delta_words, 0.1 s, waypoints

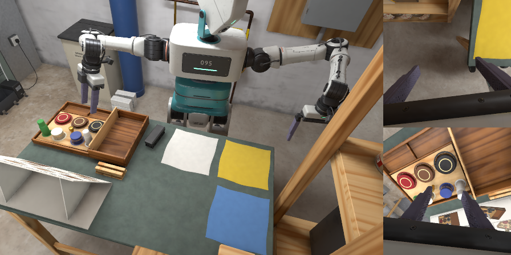R -390 719 779, -23 96 -18, 68 3 -73, 68. L 532 746 667, 0 100 0, -100 0 9, 128. Base. Camera 898, 5 73 69, 100 -7 0

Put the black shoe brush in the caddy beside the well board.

R right 41 up 1 away 2 tipaway 1 ccw 3 tipright 3 L left 1 near 1 tipaway 0 B500500500
